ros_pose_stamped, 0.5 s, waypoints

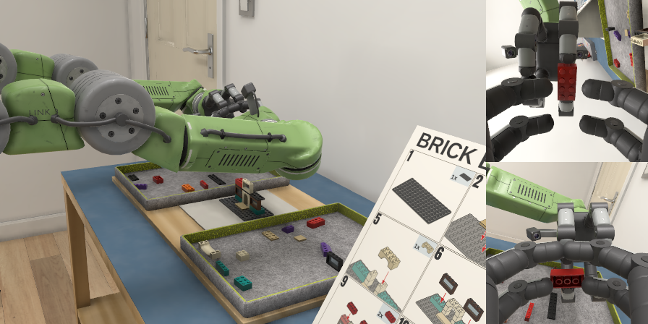R 559 75 182, 1 100 0, 96 -1 29, 0, tips 18 -9 130, 18 4 130, -18 21 130, -18 -21 130. L 582 76 170, 1 -100 -1, 29 1 -96, 23, tips 18 19 131, 18 -20 130, -18 -19 131, -18 20 130. Base. Camera 113 -865 425, 43 85 -31, 89 -45 1
right_pose: {position: {x: 0.5592, y: 0.0754, z: 0.1825}, orientation: {x: -0.424, y: -0.568, z: -0.568, w: 0.419}}
right_gripper: {position: 0.0000}
right_thumb: {thumb_x: 0.0184, thumb_y: -0.0091, thumb_z: 0.1299}
right_index: {index_x: 0.0184, index_y: 0.0042, index_z: 0.1300}
right_middle: {middle_x: -0.0184, middle_y: 0.0207, middle_z: 0.1303}
right_ring: {ring_x: -0.0184, ring_y: -0.0210, ring_z: 0.1299}
left_pose: {position: {x: 0.5823, y: 0.0763, z: 0.1701}, orientation: {x: 0.099, y: 0.704, z: -0.695, w: 0.107}}
left_gripper: {position: 0.0231}
left_thumb: {thumb_x: 0.0183, thumb_y: 0.0194, thumb_z: 0.1310}
left_index: {index_x: 0.0184, index_y: -0.0197, index_z: 0.1304}
left_middle: {middle_x: -0.0184, middle_y: -0.0193, middle_z: 0.1308}
left_ring: {ring_x: -0.0184, ring_y: 0.0196, ring_z: 0.1304}
base: {forward: 0.0000, left: 0.0000, turn_left: 0.000}

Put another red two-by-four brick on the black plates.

right_pose: {position: {x: 0.5589, y: 0.0751, z: 0.1826}, orientation: {x: -0.424, y: -0.568, z: -0.568, w: 0.419}}
right_gripper: {position: 0.0003}
right_thumb: {thumb_x: 0.0184, thumb_y: -0.0072, thumb_z: 0.1296}
right_index: {index_x: 0.0184, index_y: 0.0020, index_z: 0.1284}
right_middle: {middle_x: -0.0184, middle_y: 0.0185, middle_z: 0.1295}
right_ring: {ring_x: -0.0184, ring_y: -0.0184, ring_z: 0.1288}
left_pose: {position: {x: 0.5821, y: 0.0763, z: 0.1701}, orientation: {x: 0.099, y: 0.704, z: -0.695, w: 0.107}}
left_gripper: {position: 0.0064}
left_thumb: {thumb_x: 0.0183, thumb_y: 0.0120, thumb_z: 0.1310}
left_index: {index_x: 0.0184, index_y: -0.0104, index_z: 0.1311}
left_middle: {middle_x: -0.0184, middle_y: -0.0097, middle_z: 0.1308}
left_ring: {ring_x: -0.0184, ring_y: 0.0103, ring_z: 0.1311}
base: {forward: 0.0001, left: 0.0000, turn_left: 0.000}
